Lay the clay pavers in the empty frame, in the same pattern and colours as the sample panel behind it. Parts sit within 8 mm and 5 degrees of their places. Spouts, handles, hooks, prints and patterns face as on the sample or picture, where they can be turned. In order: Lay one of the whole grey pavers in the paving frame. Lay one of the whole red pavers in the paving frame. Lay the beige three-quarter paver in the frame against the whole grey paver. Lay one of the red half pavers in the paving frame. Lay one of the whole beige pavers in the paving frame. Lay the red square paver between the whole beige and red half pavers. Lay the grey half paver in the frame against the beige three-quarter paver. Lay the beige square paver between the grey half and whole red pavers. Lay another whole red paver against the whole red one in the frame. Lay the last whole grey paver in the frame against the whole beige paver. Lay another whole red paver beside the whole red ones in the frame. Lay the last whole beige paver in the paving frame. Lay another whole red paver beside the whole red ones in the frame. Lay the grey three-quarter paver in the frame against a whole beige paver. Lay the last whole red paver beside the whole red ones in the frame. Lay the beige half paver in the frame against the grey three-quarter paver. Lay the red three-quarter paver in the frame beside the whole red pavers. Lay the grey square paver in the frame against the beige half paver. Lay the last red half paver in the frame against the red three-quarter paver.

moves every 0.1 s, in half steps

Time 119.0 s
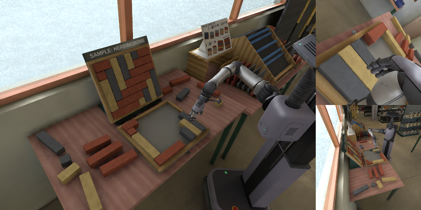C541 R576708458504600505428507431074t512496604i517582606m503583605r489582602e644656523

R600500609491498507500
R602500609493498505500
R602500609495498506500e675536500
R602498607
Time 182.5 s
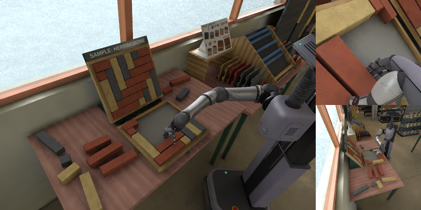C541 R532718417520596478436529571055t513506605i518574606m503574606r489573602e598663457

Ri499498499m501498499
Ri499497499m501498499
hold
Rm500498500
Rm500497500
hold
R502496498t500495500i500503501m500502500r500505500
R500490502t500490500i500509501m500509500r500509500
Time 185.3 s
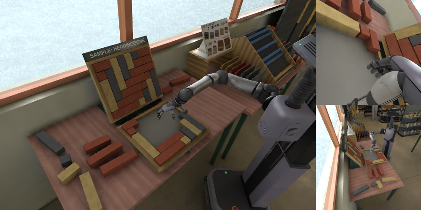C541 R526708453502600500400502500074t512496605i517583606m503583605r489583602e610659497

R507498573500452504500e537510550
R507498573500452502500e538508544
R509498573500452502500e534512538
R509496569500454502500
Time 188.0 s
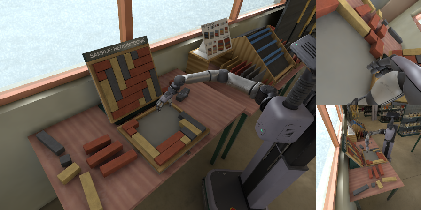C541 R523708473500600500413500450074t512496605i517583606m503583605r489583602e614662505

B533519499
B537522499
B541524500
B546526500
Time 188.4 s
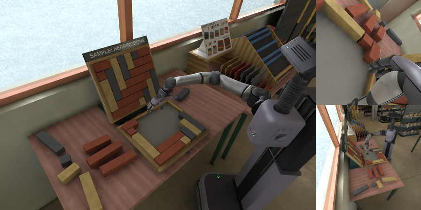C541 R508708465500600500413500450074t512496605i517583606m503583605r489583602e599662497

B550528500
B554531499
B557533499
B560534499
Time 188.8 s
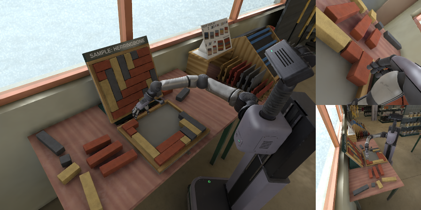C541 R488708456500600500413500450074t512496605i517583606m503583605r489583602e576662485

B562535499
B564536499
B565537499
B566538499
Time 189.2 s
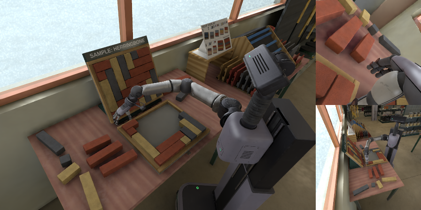C541 R458708440500600500413500451074t512496605i517583606m503583605r489583602e550662471

B567539499
B567538499
B567538499
B566537499
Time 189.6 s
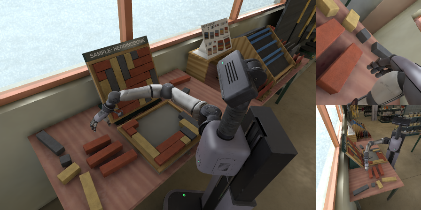C541 R430708426500600500413500451074t512496605i517583606m503583605r489583602e521662457

B564537499
B562535500
B559534500
B557532499
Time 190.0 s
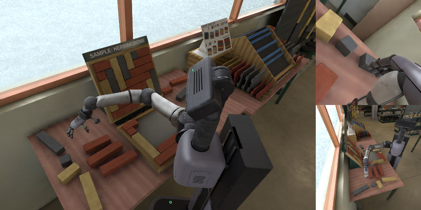C541 R403708413500600500413500451074t512496605i517583606m503583605r489583602e495662443

B554531499
B550529499
B546527500
B542524499
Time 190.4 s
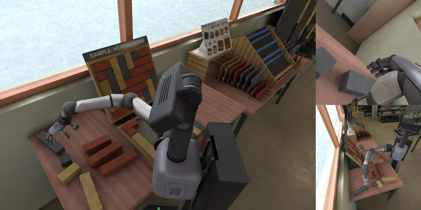C541 R382708402500600500413500451074t512496605i517583606m503583605r489583602e473662432

B537521499
B532518499
B527515500
B522512500
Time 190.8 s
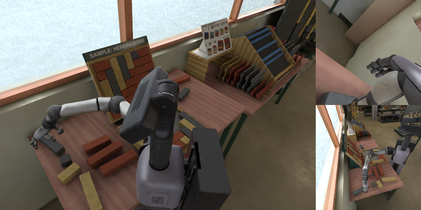C541 R369708396500600500413500451074t512496605i517583606m503583605r489583602e459662425

B516509500
B510506500
B505503500
hold
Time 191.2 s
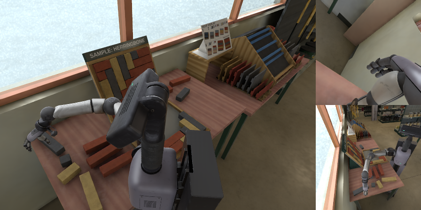C541 R363708393500600500413500451074t512496605i517583606m503583605r489583602e454662423

hold
hold
hold
R502498504502496500500
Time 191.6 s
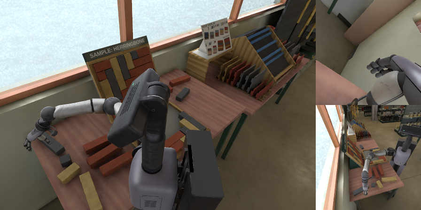C541 R363708393500600500413500451074t512496605i517583606m503583605r489583602e454662423

R501498512504490502500
R501498526506480505500
R500498538508472505500
R501500552511464507500
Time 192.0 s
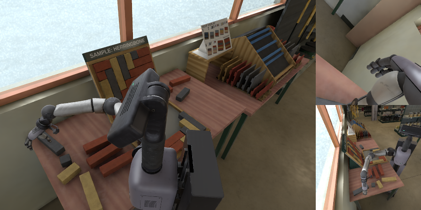C541 R363708396498600502417500444074t512496605i517583606m503583605r489583602e454662423

R500502560511458509500
R500506562511456511500
R500510560511458511500
R501512550509464509500
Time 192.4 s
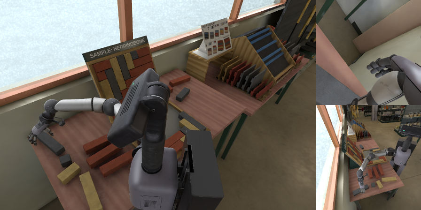C541 R362709406492599507431500427074t512496605i517583606m503583605r489583602e453664422

R502512540507470509500
R501510526505480507500
R500506516504488504500
R501504508
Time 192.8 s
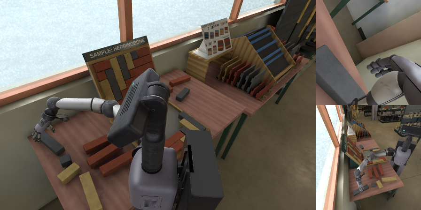C541 R362711411487599509442500419074t512496605i517583606m503583605r489583602e452665421

hold
hold
R502498498
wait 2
R502510498t500503500i500497500m500496500r500496500
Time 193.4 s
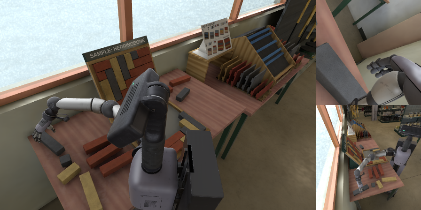C541 R362711412487599509442500418074t512496605i517583606m503583605r489583602e452665421

R502524498t500510500i500490500m500490500r500495500
R502542498t500507501i500497500m500498500
R502550498t500500499m500498500r500497500
R502552498t500502499i500497499m500496500r500495500
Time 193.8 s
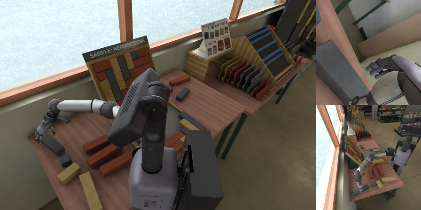C541 R362716412487599509442500418062t513503605i517578606m503578605r489578602e452667420

R502550498t500501499i500497499m500495500
R502538498t500504500i500497500
R502528498t500508500i500497500m500498500
Rt501519499i500490500m500495499r500499500e498516496
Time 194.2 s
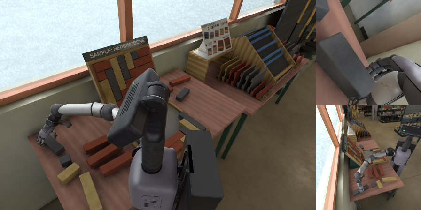C541 R362723412487599509442500418055t513506604i517574605m503573605r489574602e452670419

Rt500505500i500496500m500498500
Rt500495500i500501500m500501500
Rt500493500i501503500
Rt500494500
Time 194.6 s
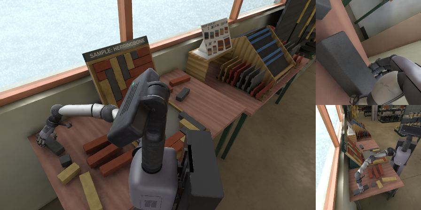C541 R362724412487599509442500418051t513508605i517571605m503572605r489573602e452671419

Rt500498500i500501500
Rt500505500i500495500m500496500r500496500
Rt500505500m500495500r500495500
Rt500505500i500495500m500495500r500495500
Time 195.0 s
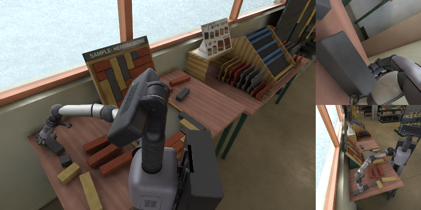C541 R362724412487599509442500418047t513509605i518569605m504569605r489569602e452671419

Rt500504500i499500500m499500500r500495500
R502498500t500501500i500499500m499500500r500499500
Rt501511499i500493500m500497500r500499500
Rt501522496i500486498m501492499r500497500
Rt502530493i500482497m501490498r500495499
hold
Rt502530492i499481497m500489498
hold
R502494498
R502490500
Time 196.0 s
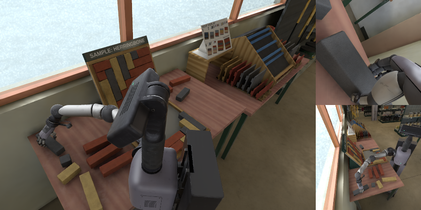C541 R362724412487599509442500418043t513512605i517567606m503568605r489568602e451671419

R502480500
R502470498
R500454496
R501438494
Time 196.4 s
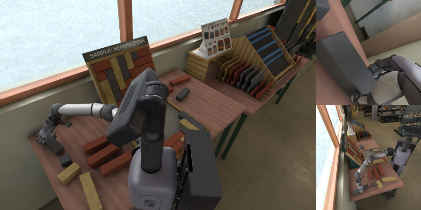C541 R362723412488599509442500418043t514512605i517567606m503567606r489567602e452670420

R503428494
R504420496
R504424496
R502430498t499530491r501496500
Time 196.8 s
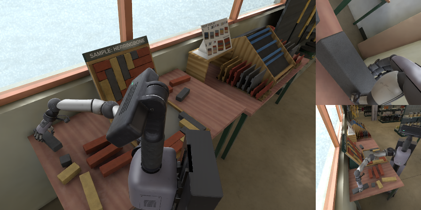C541 R362712412487599509442500418043t514512605i517567606m503567606r489567602e452666421

R502444496
R502456496
hold
R504480496
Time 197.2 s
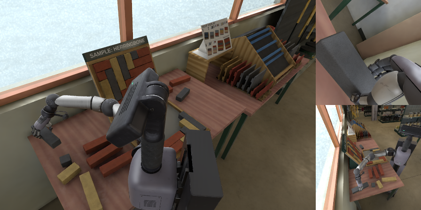C541 R362706412487599509442500418043t513512605i517567606m503567606r490568602e452663421

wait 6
R504490496
hold
hold
hold
R513484495500498500500
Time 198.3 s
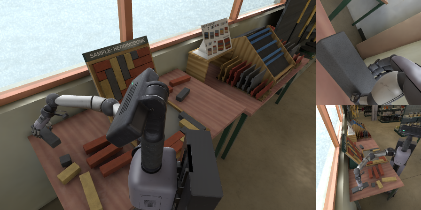C541 R362706412487599509442500418043t513512605i517567606m503567606r490568602e453663421

R521480492500496500500t498530492i500482496r500496500
R531476489500492500500
R538476486500492498500
R546478483498488498500
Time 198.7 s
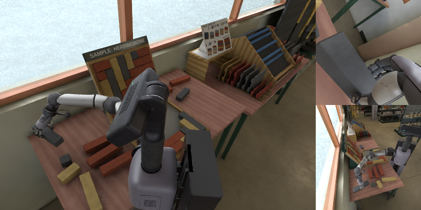C541 R366704411488599508445500416043t511512605i518567606m503567606r490568602e455662424

R554480481498488498500
R565482478498484498500e543508533
R573484477498482496500t502531491e549508533
R579486476498482496500e549508533
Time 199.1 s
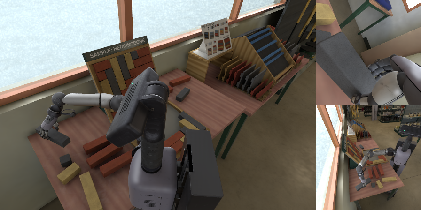C541 R374703408488599507451500413043t511512605i518566606m503567606r490568602e462663429

R579488476498480496500e553500532
R579488474498480500500e555498532
R577488476500482502500e555494530
R571490477502484504500
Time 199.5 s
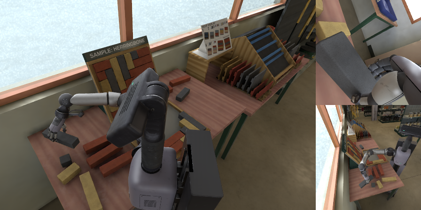C541 R387702404488599505462500408043t512512605i518567606m503567606r490568602e471663434

R563492478502486504500
R552492481502488504500
R544492484502490504500
R533492489
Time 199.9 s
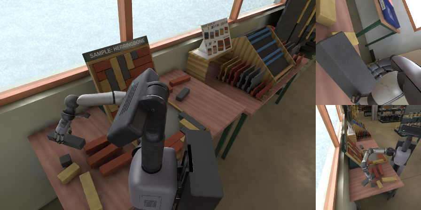C541 R395702402486599505468500405043t512512605i518567606m503567606r490568602e478662437

R525492490502494502500
hold
R509492495500498500500
hold
hold
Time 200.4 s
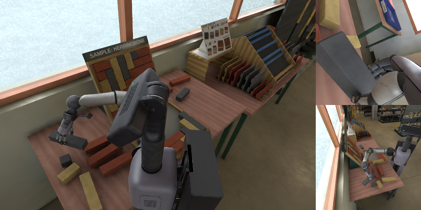C541 R397702401485599505469500405043t512512605i518567606m503567606r490568602e480662438

R504490498t503531492m501489497r500495499
hold
hold
hold
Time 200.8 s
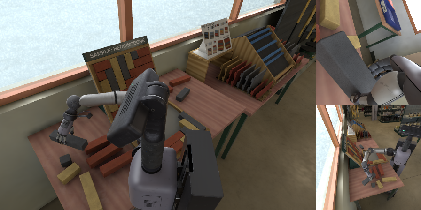C541 R397702401485599505469500405043t514511605i518567606m504567605r489567602e480662438

B497500497
B490501487
B478502472
B466503456
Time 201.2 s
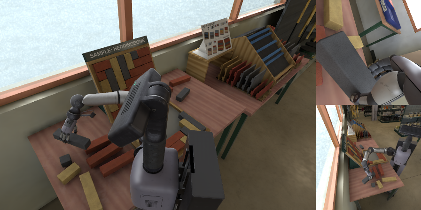C541 R402703405486599505466500406043t514511605i518567606m504567605r489567602e488662439

Rt500531491m500490497 B456505444
R508488497 B449506434
B444507428
B441508424
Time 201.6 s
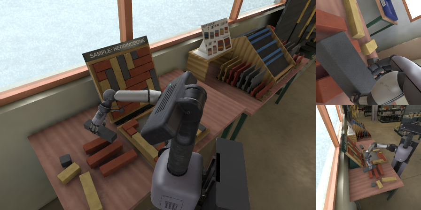C541 R439702421487599508449500414043t514511605i518567606m504567605r489567602e528662438

B441508425
B444508428
B450507434
B457506444
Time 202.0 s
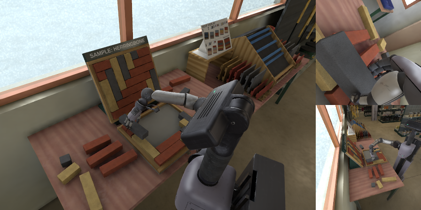C541 R483702429488599510433500426043t514511605i518567606m504567605r489567602e573662428

B466504456
B477502471
B490500486
Rt499531491
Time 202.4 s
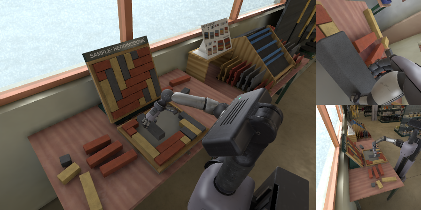C541 R503701430489599512426500433043t514511605i518567605m504567605r489567602e592662421

hold
hold
hold
hold
